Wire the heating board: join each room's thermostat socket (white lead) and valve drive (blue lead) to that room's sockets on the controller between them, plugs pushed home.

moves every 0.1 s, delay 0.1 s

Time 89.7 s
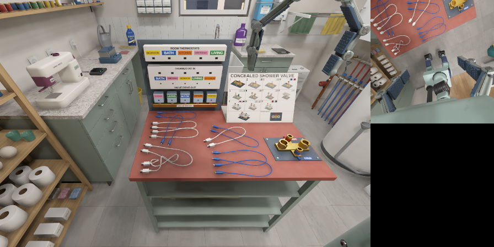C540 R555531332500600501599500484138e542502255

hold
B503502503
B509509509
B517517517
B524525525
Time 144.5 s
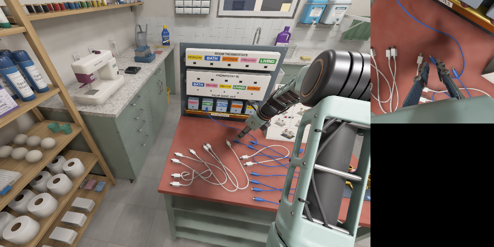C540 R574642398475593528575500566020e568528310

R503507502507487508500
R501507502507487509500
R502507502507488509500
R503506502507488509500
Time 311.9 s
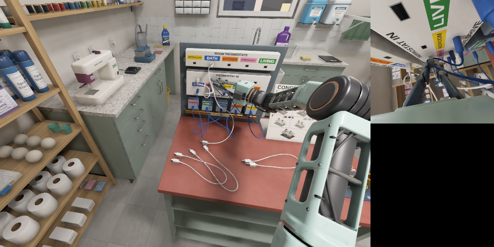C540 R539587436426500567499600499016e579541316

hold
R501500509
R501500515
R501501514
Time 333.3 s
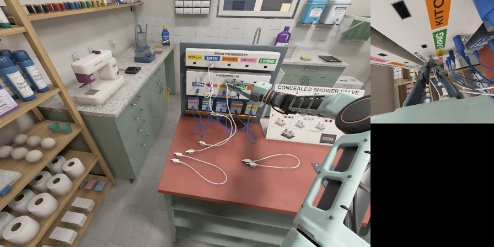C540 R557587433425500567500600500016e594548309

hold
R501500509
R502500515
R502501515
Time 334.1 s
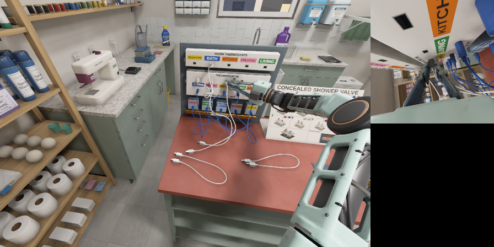C539 R558586436425500566500600500016e593551313

R500500508
R500500504
R499501499
hold
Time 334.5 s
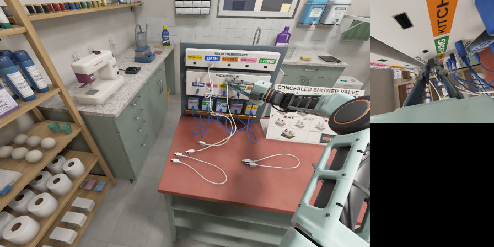C540 R558586435425500567500600500016e593549311

R499501499
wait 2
R500500499500500500510
R500500499500500500507
hold
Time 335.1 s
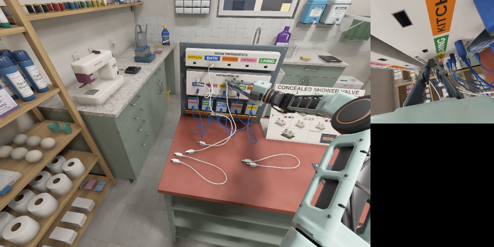C540 R558587435426500567500600500021e594549310

hold
R507500494500500499500
R518501484501499498500
R522504472504496493500
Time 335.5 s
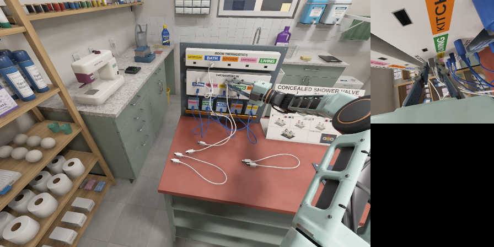C540 R560587433426501567501600500023e595548308

R513510460507491484500
R498515455510487478500
R485518456513484475500
R478520462514482475500
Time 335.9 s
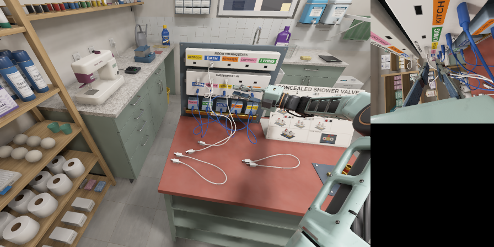C540 R563592416419512557525596514023e596541302

R474519466515480475500
R473519469517479476500
R472521473517477477500
R471523477517476478500
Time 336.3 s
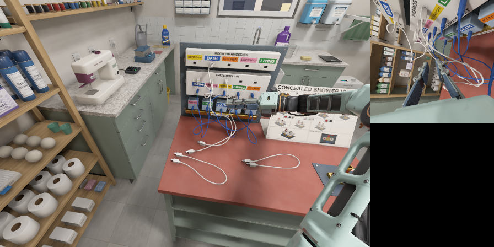C540 R552600402413532538548574547023e591536301

R471524481517475479500
R471524484517474481500
R471526486517473482500
R471527487516473484500
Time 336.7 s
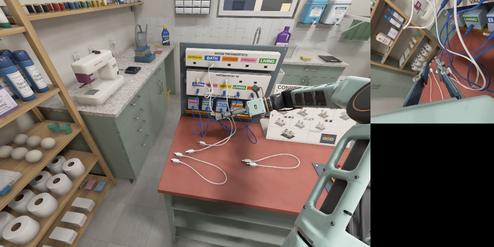C540 R539611393416552516542543580023e585535306

R470528488516472485500
R470530490515472487500
R470532491514472488500
R473535492512474490500
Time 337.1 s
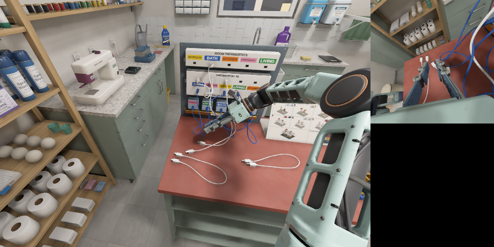C540 R526624388426567496509515599023e577538314

R477536493510478492500
R483534494508483494500
R488530496505489496500
R493521498502495498500
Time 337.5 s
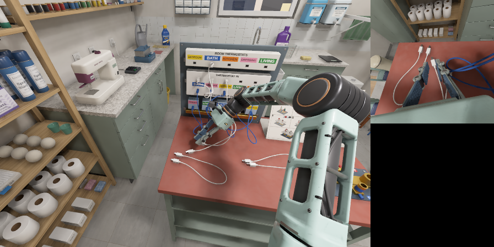C540 R517639385437576485478501598023e572543321

hold
R500501500
hold
R500500500
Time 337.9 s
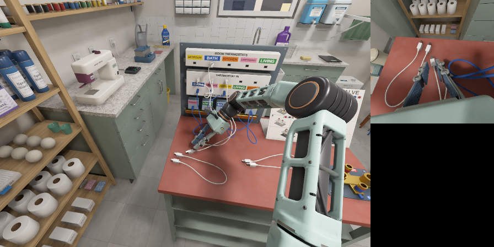C540 R515643385438577484476500597023e572544322

R497506499
R492517497500501501500
R490523497
R492521498
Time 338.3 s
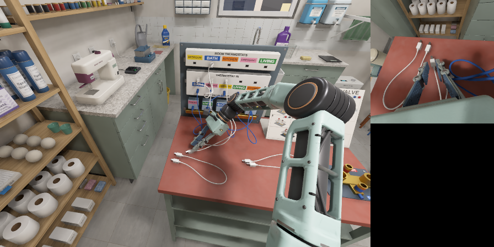C540 R513648384437577485477500597023e572547323

R495514499501501500500
hold
R499502499500500500500
hold
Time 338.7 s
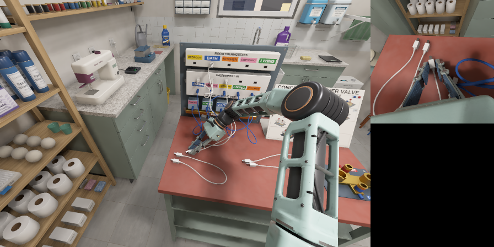C540 R511652384437576486478499597023e572548324

R499502500
R499502500500500500490
R499502500500500500490
R499502500500500500490
R500502500500500500492
